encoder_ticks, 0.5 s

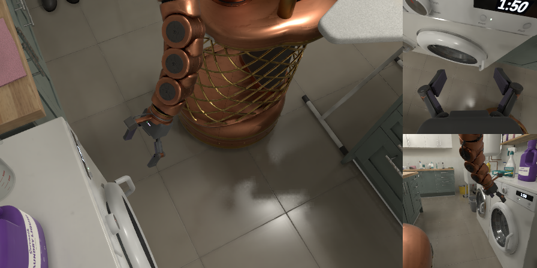R joints -68 12 26 25 65 -14 104, 565 420 769, 62 17 -76, 26 -97 0, 96. Torso joints 469. Camera 593 853 1673, -20 -40 -89, -89 45 0
1279,2189,2344,2327,2783,1888,3229,96,469

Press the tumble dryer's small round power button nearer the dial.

done
